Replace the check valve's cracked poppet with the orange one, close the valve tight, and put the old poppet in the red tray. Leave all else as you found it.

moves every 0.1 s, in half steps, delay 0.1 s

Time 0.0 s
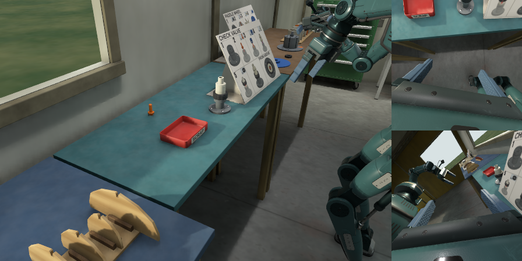C531 R623564567454508412420539545110e701609592 L584584467466592520572512568110e635514389

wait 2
B501503501
B502506503
B504509505
B505512506
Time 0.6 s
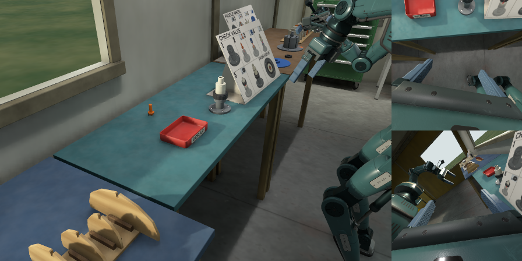C531 R621564566454508411420539545110e700609592 L583583465465592520572512569110e635514388

B506515507
B507517508
B508520510
B509522511
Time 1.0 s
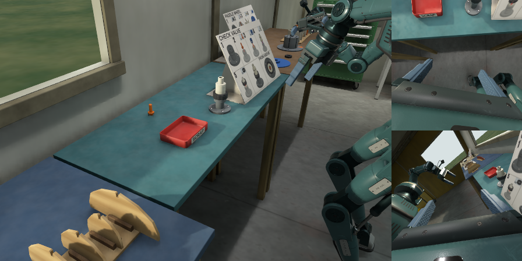C531 R614564560456508411419539543110e693609588 L578583458465592519570512570110e632514384

B510525513
B511527514
B511530515
B512532515
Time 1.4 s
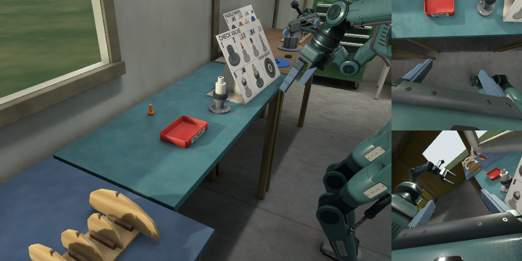C531 R603564550459508409417539540110e681609581 L570583447464592518567512573110e627514375

B513533516
B514535518
B514537519
B515538519
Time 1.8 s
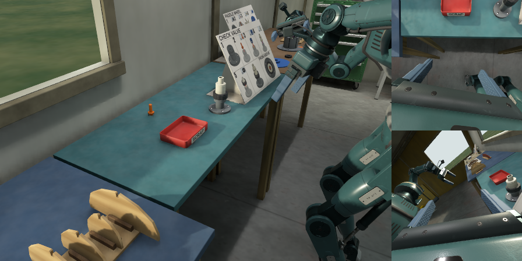C531 R586564534465508407415539535110e660609568 L560583429463592516563512577110e620514359

B515539519
B515540520
B516541520
B516542521
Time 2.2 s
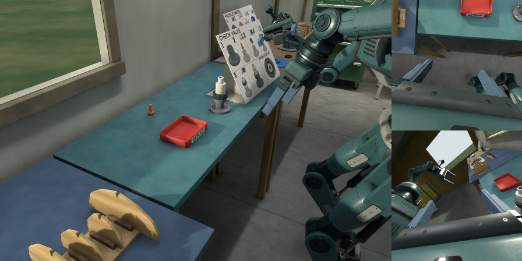C531 R572564519469508405413539531110e647609558 L551583413463592514559512580110e615514347

B516542521
B516542521
B517542521
B516542521
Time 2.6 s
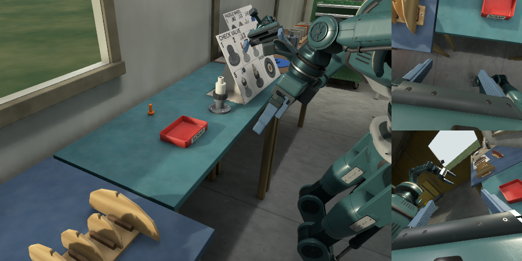C531 R554564497476508403411539525110e624609540 L540583390462592512554512583110e608514327

B516542521
B516541520
B516540520
B515538519
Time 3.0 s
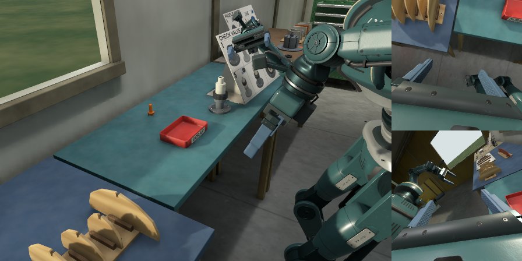C531 R540564477482508402410539520110e607609524 L532584369461592509549512586110e604514310

B514537518
B514536518
B513535517
B513532516
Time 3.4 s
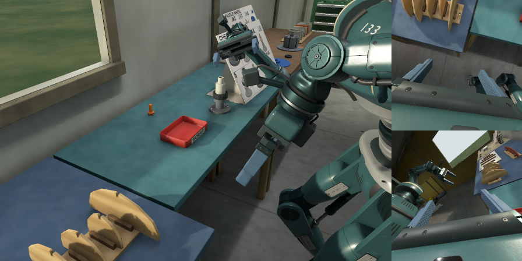C531 R529564461486508401409539516110e596609513 L527583353461592507545512589110e601514299

B512530515
B511528514
B510526513
B509524512
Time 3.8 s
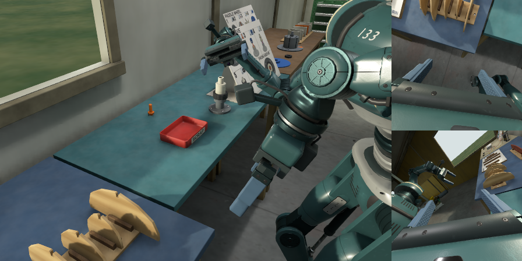C531 R520564446490508401409539512110e584609500 L522584338460592506541512590110e599514287

B508521511
B507518509
B506515508
B505513506
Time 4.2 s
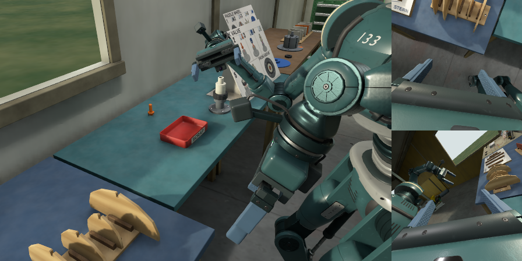C531 R515564435493508401408539509110e577609490 L520584327460592505538512592110e598514278

B504510505
B503507503
B502504502
hold
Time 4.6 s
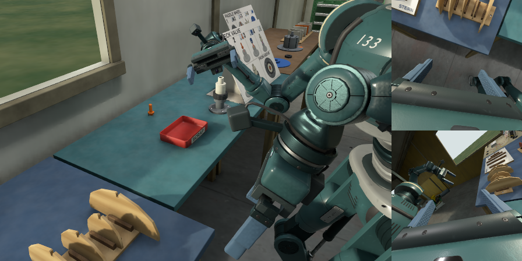C531 R512564430495508400408539508110e573609485 L519584322460592504537512592110e597514273

hold
hold
R501502510506502487474
R502504523511504471500
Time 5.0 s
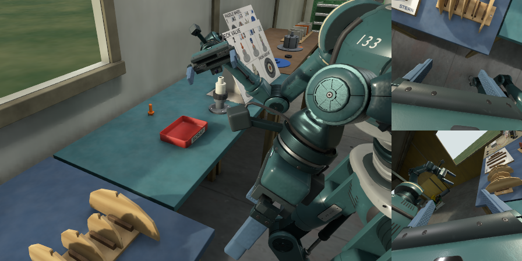C531 R512564430495508400409540508110e573609485 L519583322460592504537512592110e597514273

R506506539516506451500
R509510553523510437500
R510512560525516429500
R510514563525520429500
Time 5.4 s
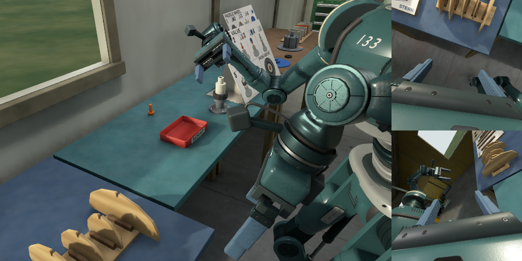C531 R514566439495523403430568520084e573604494 L519584322460592504537512592110e597514273

R509516565525524429500e509458557
R510516567527526430500e509456553
R510518567527530430500
R510518567528534433500e526438568
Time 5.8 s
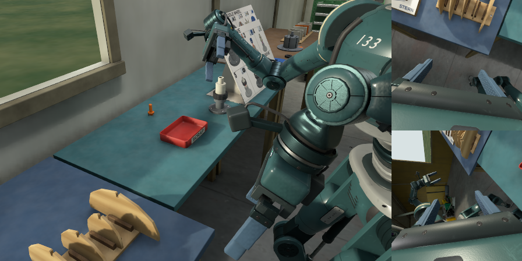C531 R516569452495543410477587543084e575595507 L519583322460592504537512592110e597514273

R510520567528538435500e532436567
R512520568529542438500e531438557
R512520568527544441500e532434551
R509522569526548443500e532438543
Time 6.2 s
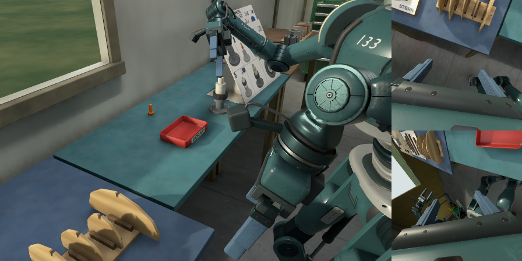C531 R518574468496564424537572559084e583580522 L519583322460592504537512592110e597514273

R509522569527552446500e528452531
R510524567528554447500
R510522567529556450500e523452524
R510522567529558454500e527450524
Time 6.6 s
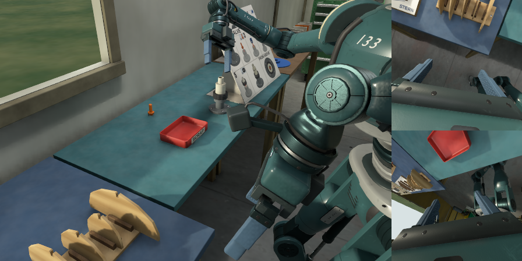C531 R520578480496577437575544549084e587572526 L519583322460592504537512592110e597514273

R511522566530560460500
R510524563529562461500
R509524562529566464500
R509524562529568469500
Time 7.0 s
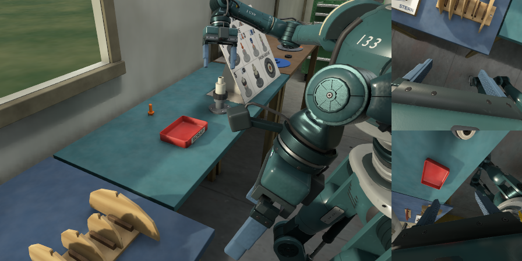C531 R522582494497589455598510515084e591564530 L519584322460592504537512592110e597514273

R510522560530568471500
R509522557529570476500
R507522556530572479500
R508520552529572483500
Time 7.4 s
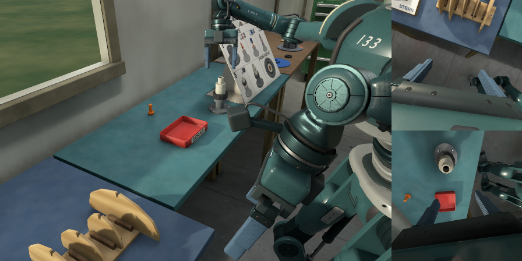C531 R524587506498597475594493466084e594561532 L519584322460592504537512592110e597514273

R505520548531570488500
R506518544529566492500
R506516532522552495500
R504512519514534497500
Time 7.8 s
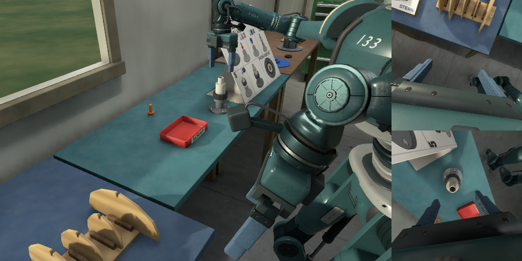C531 R525591516500600496566497425084e596560532 L519583322460592504537512592110e597514273

R502510508
R499510502502504501500
R500512500
R500510500500500500500
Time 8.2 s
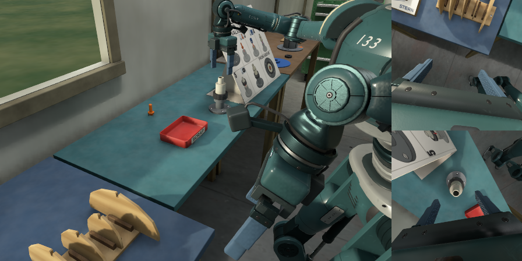C531 R526593518500600500557500418084e596560532 L519584322460592504537512592110e597514273

hold
hold
hold
R500514500501502498500
R501532503503504495488
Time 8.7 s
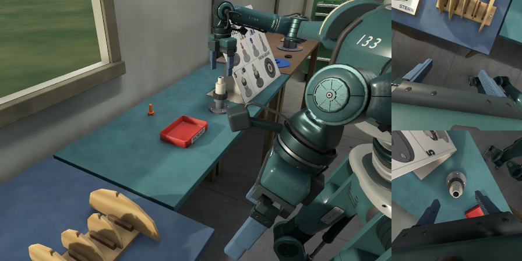C531 R526594518500600500557500418084e596560532 L519584322460592504537512592110e597514273

R502562504505504492500
R502584504505504492500
R502588504503504495500
R501576503
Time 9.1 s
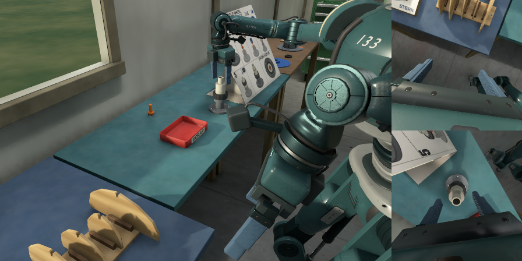C531 R526606518505600503555500416072e596563531 L519584322460592504537512592110e597514273

R500556500
R501538498
R500518500
hold
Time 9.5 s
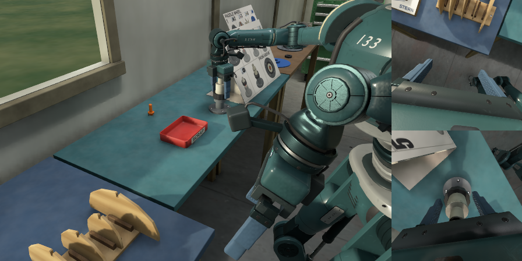C531 R526618519506600503554499416072e597566531 L519584322460592504537512592110e597514273

R500500500
R500500500502500501476
hold
hold
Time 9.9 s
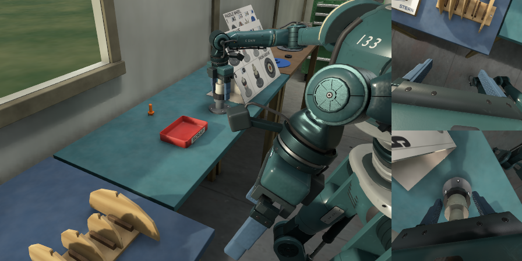C531 R526619519506600504554500416068e597566531 L519584322460592504537512592110e597514273

hold
hold
hold
R500500500500484500500
R500500500500464500500
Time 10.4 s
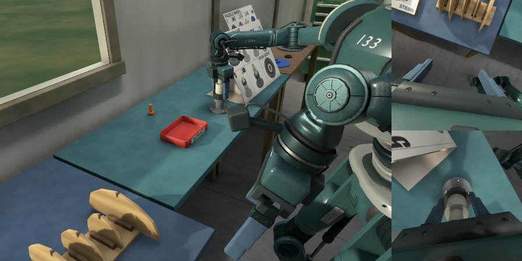C531 R526619519505600504554500416058e597566531 L519584322460592504537512592110e597514273

R500500500498440499500
R500498500498422499500
R500498500498406499500
R500498500498394499500
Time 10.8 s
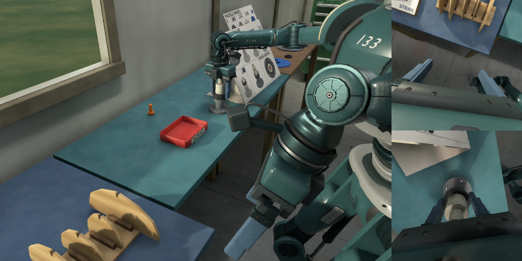C531 R526619519504600506581500441058e597565531 L519584322460592504537512592110e597514273

R501498498498390499500
R501500498498390499500
R501500498499390497500
R501500498499390497500
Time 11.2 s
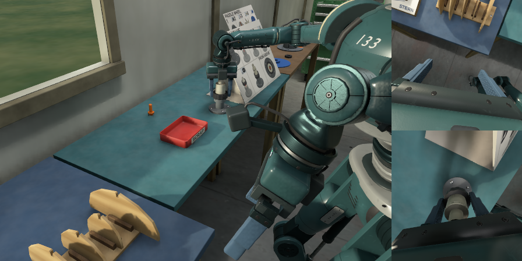C531 R525619519498600507599501514058e600563532 L519584322460592504537512592110e597514273

R504500498499390497500
R504500498499390497500
R504500498499390497500
R506500499499390497500
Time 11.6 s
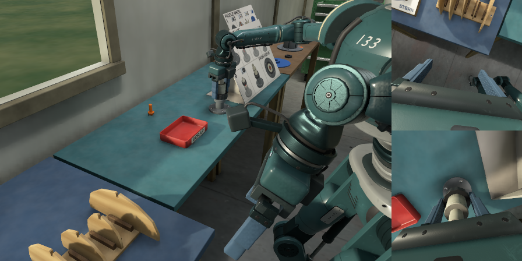C531 R525619519493600504560501580058e602561533 L519584322460592504537512592110e597514273

R506500499499390497500
R506500499499390497500
R504500500499390497500
R506500501499390497500
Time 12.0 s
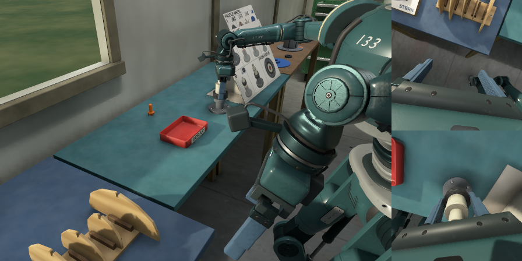C531 R525619518492600499486500599058e603560533 L519584322460592504537512592110e597514273

R506500501501390498500
R506500501501390498500
R505500503501390498500
R505500503501390498500
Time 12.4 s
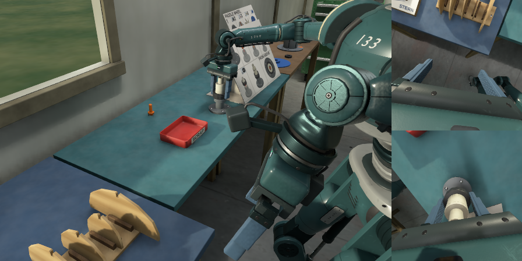C531 R525619518495600494420499560058e602561533 L519584322460592504537512592110e597514273

R505500503501392498500
R504500505501392498500
R502500504501390498500
R502500504501390498500
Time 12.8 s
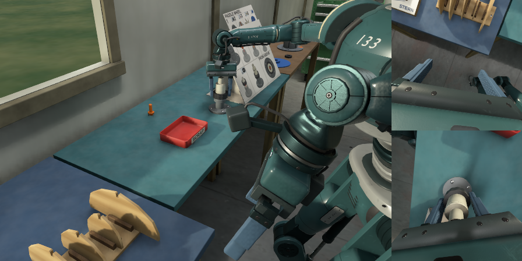C531 R526619518501600493403499477058e599562532 L519584322460592504537512592110e597514273

R502500504501390498500
R502500504500390500500e487496499
R502500504500390500500
R501500503500396500500
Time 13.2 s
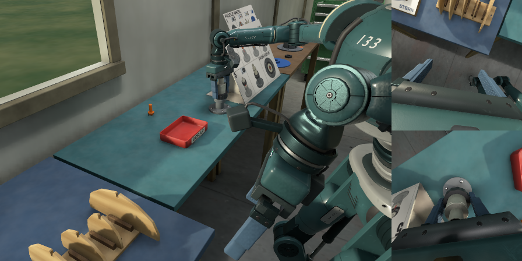C531 R526619518506600496448499415058e597562532 L519584322460592504537512592110e597514273

R501500503500422500500
R499500502500454500510
R499500502500478500500
R499500502500498500500
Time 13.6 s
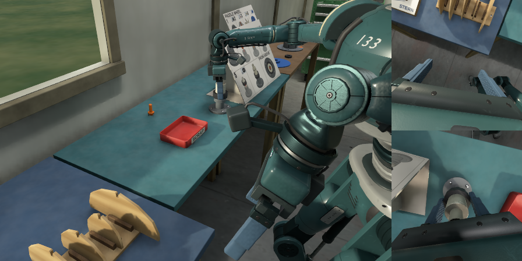C531 R526619518507600499492500400059e596562532 L519584322460592504537512592110e597514273

R500500500500542500500
R499498497500584500500
R501500498500606500500
R500500500500610500500
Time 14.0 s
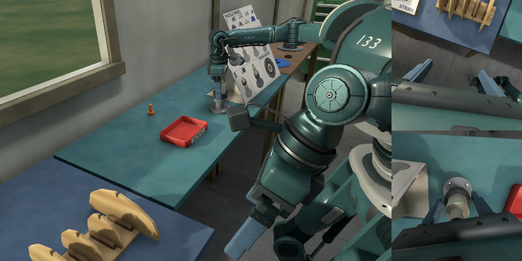C531 R526619518506600498467500406068e597562532 L519584322460592504537512592110e597514273

R500500500500612500500
R500500500502612501500
R500500500501610498500
R498500499500610500500
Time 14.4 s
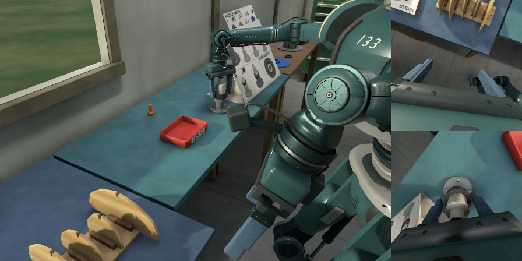C531 R526619518503600494409500458068e599562532 L519584322460592504537512592110e597514273

R498500499500610500500
R500500500502610501500
R500500500502610501500
R500500500500612500500
